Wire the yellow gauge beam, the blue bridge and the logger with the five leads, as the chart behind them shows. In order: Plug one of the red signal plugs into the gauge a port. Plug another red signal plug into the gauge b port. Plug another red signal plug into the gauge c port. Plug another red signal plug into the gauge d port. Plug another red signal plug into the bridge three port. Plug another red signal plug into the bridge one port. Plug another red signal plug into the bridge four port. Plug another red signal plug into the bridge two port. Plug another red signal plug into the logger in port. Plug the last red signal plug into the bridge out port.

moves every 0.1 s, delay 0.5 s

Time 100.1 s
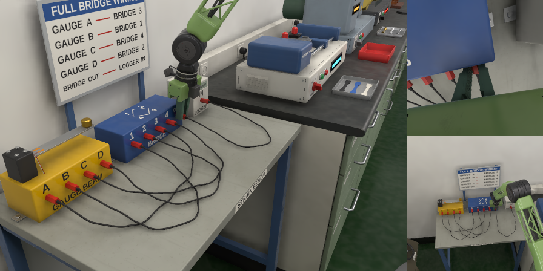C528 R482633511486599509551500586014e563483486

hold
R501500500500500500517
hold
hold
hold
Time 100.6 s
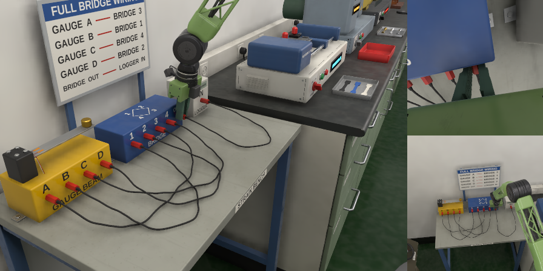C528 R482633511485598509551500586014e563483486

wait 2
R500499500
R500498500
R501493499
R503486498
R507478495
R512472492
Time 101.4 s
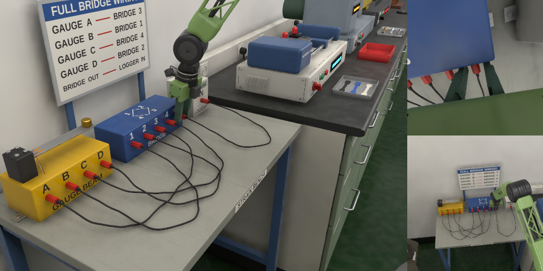C528 R482633511485598509551500586032e563482486

R516466490
R519462489
R519463489
R518466490
R514474492
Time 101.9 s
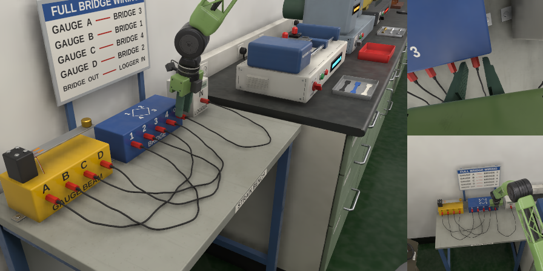C528 R484626510485598509551500586032e568474483

R508484495
R503493498
hold
hold
hold
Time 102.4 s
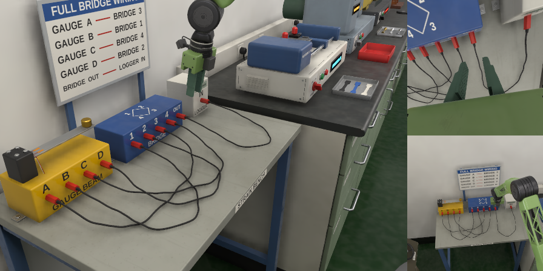C528 R494606504485598509551500586032e580458478

hold
hold
hold
hold
hold
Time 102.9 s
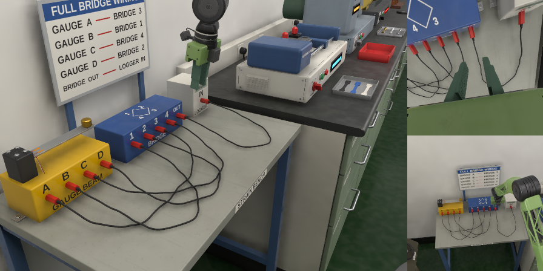C528 R495603503485598509551500586032e582457478

hold
hold
hold
hold
hold
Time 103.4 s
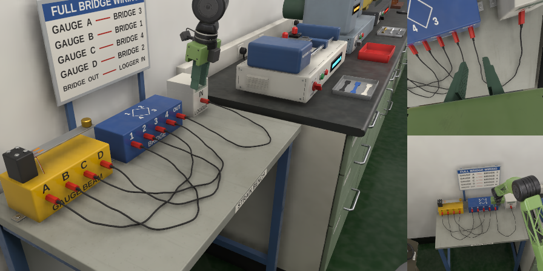C528 R495603503485598509551500586032e582457478

hold
hold
hold
hold
hold
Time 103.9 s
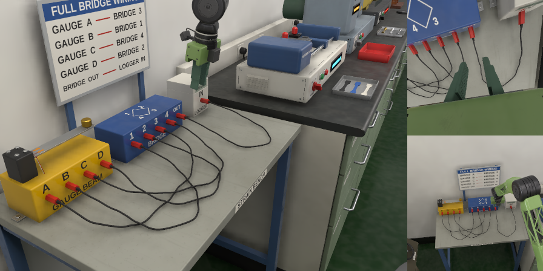C528 R495603503485598509551500586032e582457478

done
